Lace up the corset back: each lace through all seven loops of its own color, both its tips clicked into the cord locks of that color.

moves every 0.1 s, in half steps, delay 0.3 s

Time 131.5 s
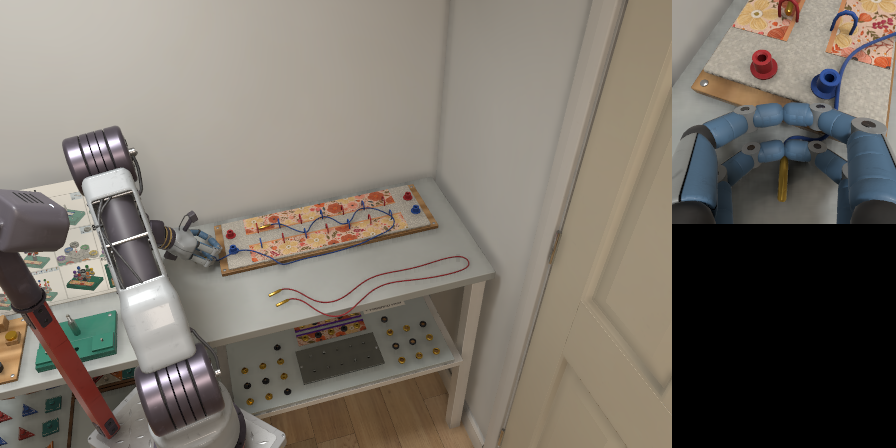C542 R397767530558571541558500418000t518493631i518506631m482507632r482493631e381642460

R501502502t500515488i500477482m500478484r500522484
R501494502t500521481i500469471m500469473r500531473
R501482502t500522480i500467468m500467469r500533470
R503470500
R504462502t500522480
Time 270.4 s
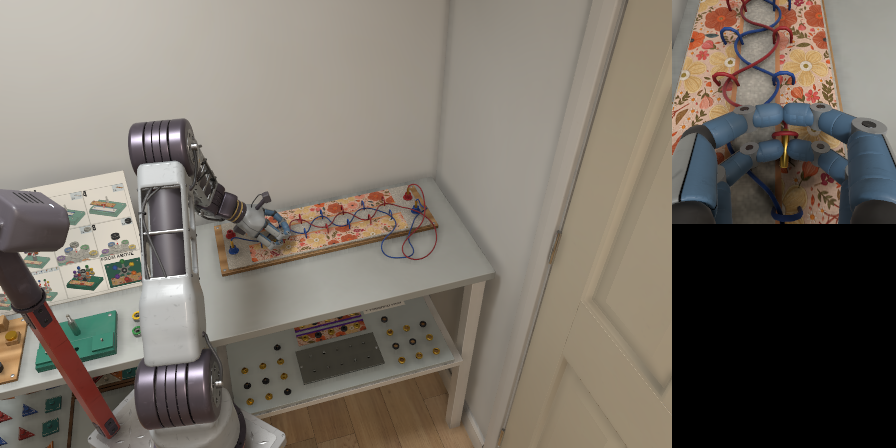C542 R446761537569570517525500403000t518493631i518506631m482510632r482491632e408643468

Rt500508495i500488492m500485491r500515491
R499492498t500504498i500495497m500491495r500509495
R493484498t500501500i500499500m500495498r500505498
R482486494t500499500i500500499
R473496491i500500499
R470500491i500499499r500505497
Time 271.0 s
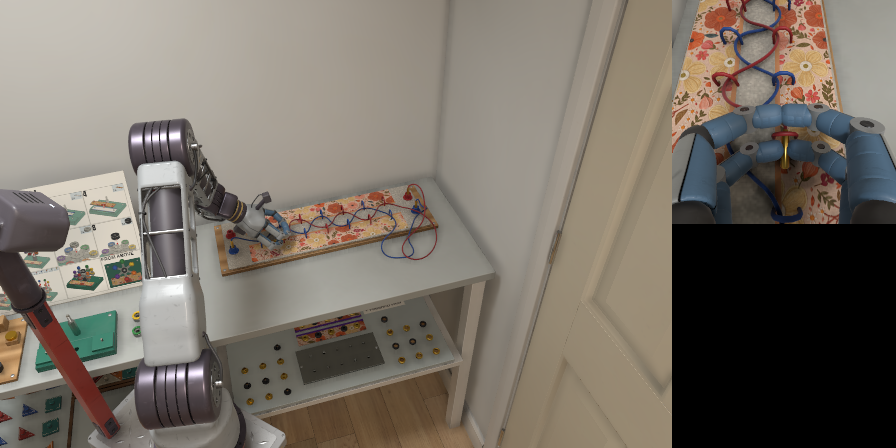C542 R446761537569570517525500403000t518493629i518504629m482510631r482492631e408643467

R473502491m500495497
R485506494t500499500i500502500m500497498r500502498
R496510498t500495501i500507501m500502499r500497499
R500510500t500493501i500509501m500506499r500493499
Ri500508501r500493500
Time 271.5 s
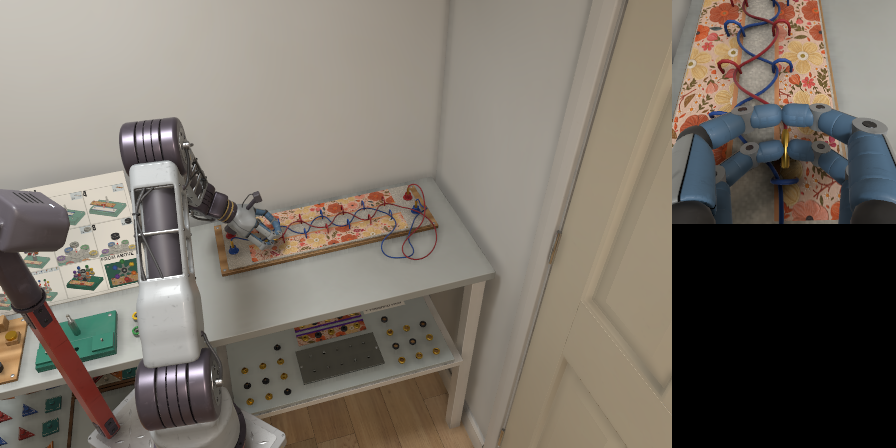C542 R440759535569570518525500403000t518492630i518506630m482510632r482492631e404641466

hold
R501500502
R507496502
R517492505
R527492509
